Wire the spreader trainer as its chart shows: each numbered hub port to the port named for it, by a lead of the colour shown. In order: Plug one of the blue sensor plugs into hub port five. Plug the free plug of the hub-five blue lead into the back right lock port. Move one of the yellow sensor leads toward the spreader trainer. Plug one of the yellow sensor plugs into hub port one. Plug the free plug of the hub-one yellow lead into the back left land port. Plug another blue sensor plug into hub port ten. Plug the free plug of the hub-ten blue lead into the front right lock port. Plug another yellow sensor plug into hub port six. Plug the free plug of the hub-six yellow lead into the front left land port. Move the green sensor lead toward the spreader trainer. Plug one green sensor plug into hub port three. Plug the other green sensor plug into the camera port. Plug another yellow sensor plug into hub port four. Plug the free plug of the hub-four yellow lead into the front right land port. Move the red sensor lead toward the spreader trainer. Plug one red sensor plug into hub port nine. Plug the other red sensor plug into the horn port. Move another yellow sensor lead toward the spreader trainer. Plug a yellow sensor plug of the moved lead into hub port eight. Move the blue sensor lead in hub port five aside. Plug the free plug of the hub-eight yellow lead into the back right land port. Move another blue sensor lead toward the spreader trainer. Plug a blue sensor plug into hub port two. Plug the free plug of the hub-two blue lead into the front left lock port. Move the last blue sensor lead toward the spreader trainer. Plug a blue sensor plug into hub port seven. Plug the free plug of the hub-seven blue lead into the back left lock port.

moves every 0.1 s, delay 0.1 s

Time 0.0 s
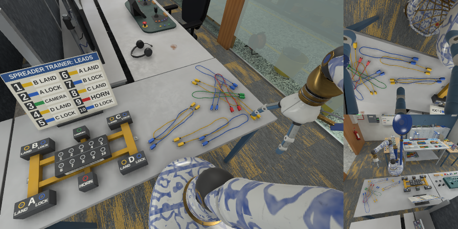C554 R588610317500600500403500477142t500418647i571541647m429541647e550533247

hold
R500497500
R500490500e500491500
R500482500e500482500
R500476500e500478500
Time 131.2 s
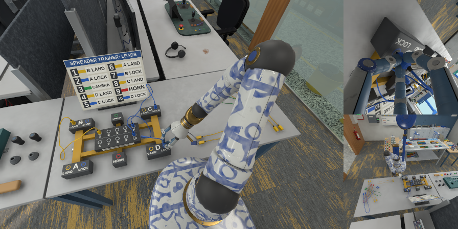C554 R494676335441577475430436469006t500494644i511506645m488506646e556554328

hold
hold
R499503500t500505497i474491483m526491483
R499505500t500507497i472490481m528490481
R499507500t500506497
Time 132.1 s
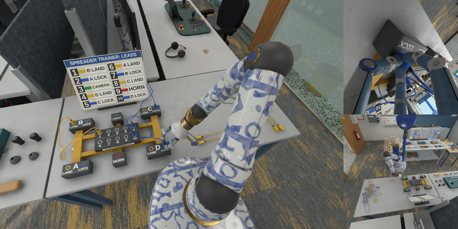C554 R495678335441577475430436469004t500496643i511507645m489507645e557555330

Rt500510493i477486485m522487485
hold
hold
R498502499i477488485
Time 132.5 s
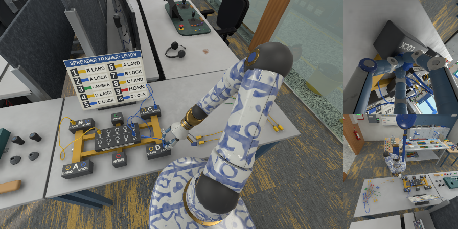C554 R495678335441577475430436469003t500497642i511506645m488506645e557556330

R498500499t500508495m523488485
R498498500i477489485
R498497500
R499497500
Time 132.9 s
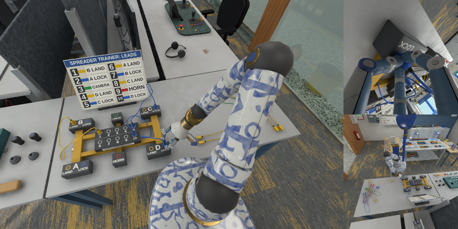C554 R495677335441577475430436469003t500496643i512504645m488504645e557555329

R499498500t500511493i476492485m523491486
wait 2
Rt500506497i487496494m512496494
Rt500499500i500499500m500500499
Ri501500500m499500500
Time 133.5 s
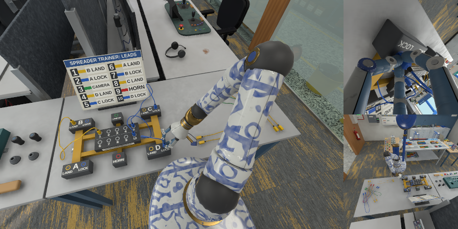C554 R495677335441577475429436469004t500495643i512503646m488504646e556555329

Rt500498500i501501500m499501500
Ri501502499m499501499
Rt500498500i501502500m498502500
Rt500491501i504505500m496504500
Rt500488502i504505500m497505501
Ri502504501
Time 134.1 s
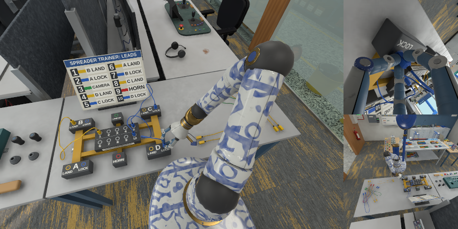C554 R494677335441577475430436469013t500489644i515506646m485506646e556555329

Rt500494503
R503497501t500494503
R508491503t500493504
R512485505t500494503
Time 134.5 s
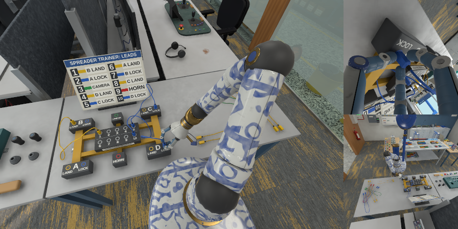C554 R495676335441577475430436469022t500483645i517510647m483509646e556554328

R513482506t500499501
R514474506t500502499
R514463506499500500500
R514459506497504499500
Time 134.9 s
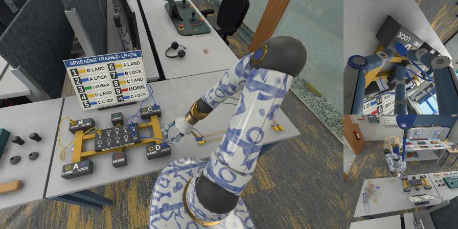C554 R500668338441577476429436469025t500478648i517510647m483509646e555547321

R513465505493509498500
R513473505489513498500
R512481505488514497500
R510487504489515497500
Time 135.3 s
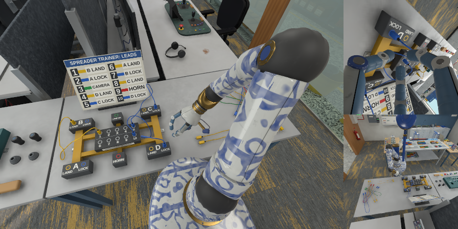C554 R506653340441577476425436484024t500480647i517510647m483509646e551538309

R509489503489515497500
R509490503488514496500
R509492503488514496500
R509493503489514497500
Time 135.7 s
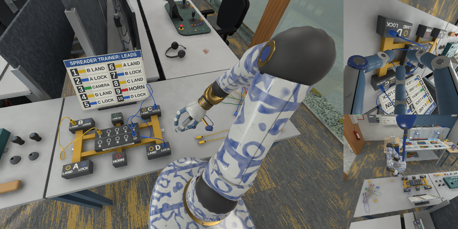C554 R510648342439576477421440511024t500480647i517510647m483509646e549536306

R509493503489514497500
R509494503489514496500
R508495503489515496500
R509495503489515497500
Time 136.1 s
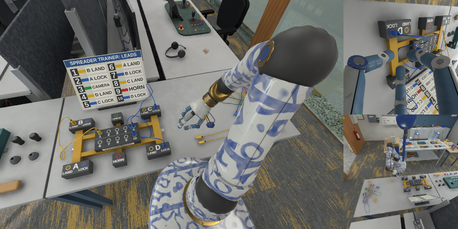C554 R514645343439576477423449538024t500480647i517510647m483509646e548536304

R509495503489514497500
R509496503488514496500
R509496502488514496500
R510496502489514497500
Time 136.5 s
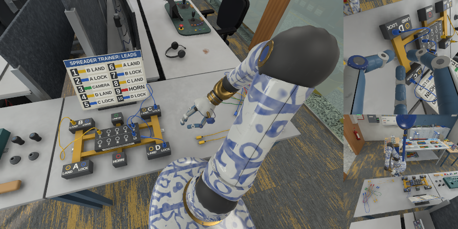C554 R518643344438575478432461562024t500480647i517510647m483509646e548535304

R510497503489514497500
R510498503489514497500
R509498503489514497500
R510498503489514497500
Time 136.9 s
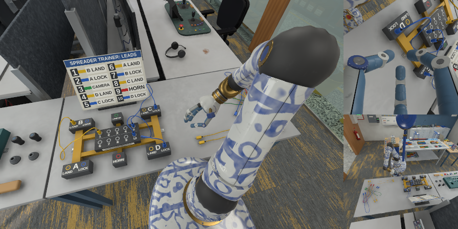C554 R522641345437575479446476580024t500480647i517510647m483509646e548536304

R510498503488514496500
R510499503488514496500
R510499503488514497500
R510499503489514497500
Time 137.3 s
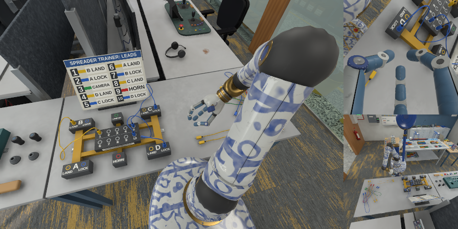C554 R527641346436574480464494593024t500480647i517510647m483509646e549536305

R510499503489514497500
R510499503488514497500
R511500503488514497500
R511500503488514497500
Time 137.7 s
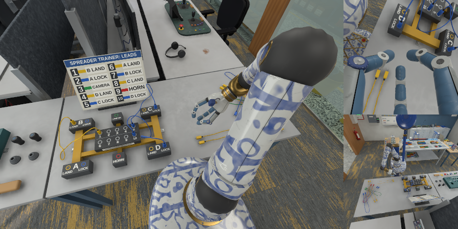C554 R531640348435574481485512598024t500480647i517510647m483509646e550537306

R510500503488514497500
R510500503489513497500
R510501503489513497500
R511501503488514497500
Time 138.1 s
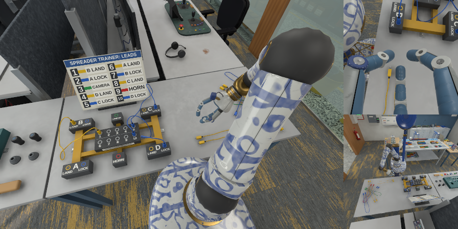C554 R536640349435573482506529595024t500480647i517510647m483509646e551538308

R511501504488514497500
R510501503488514497500
R510502503488514497500
R511502503488514497500
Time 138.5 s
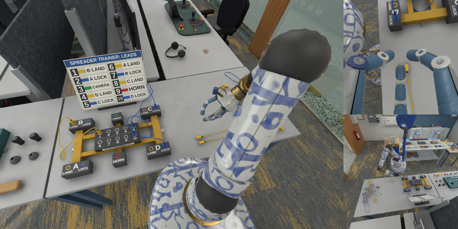C554 R540641350434573482527545585024t500480647i517510647m483509646e552540310

R511503503488514497500
R510504503488513497500
R510505503488513497500
R510507503488514497500
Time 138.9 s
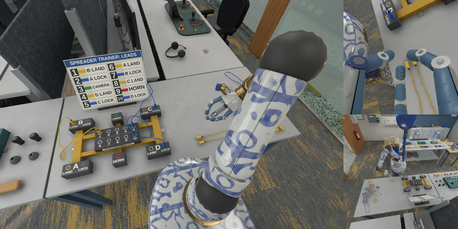C554 R545642352433573483545558568024t500480647i517510647m483509646e553541313

R510508503488514498500
R509509503488513498500
R509512502487513497500
R509517502488514497500
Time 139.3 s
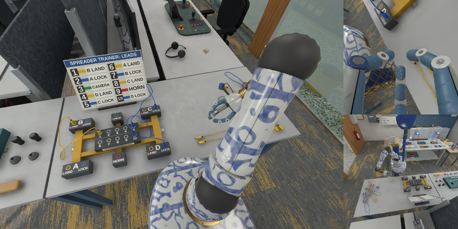C554 R549645353432572483559567546024t500480647i517510647m483509646e556545317

R508523502488514497500
R505532502490511498500
R501544501493508498500
R497550499496504499500
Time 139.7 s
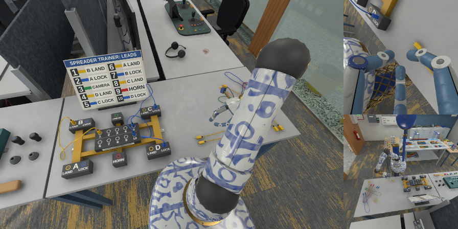C554 R552655354432571483568570521024t500480647i517510647m483509646e559551324

R495551498499502499500
R495544499
R496534499
R497521499
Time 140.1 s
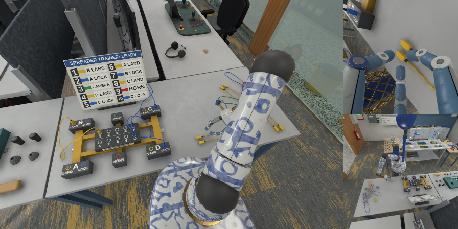C554 R551676354431571483569571516024t500480647i517510647m483509646e564563333

hold
hold
hold
R500500500
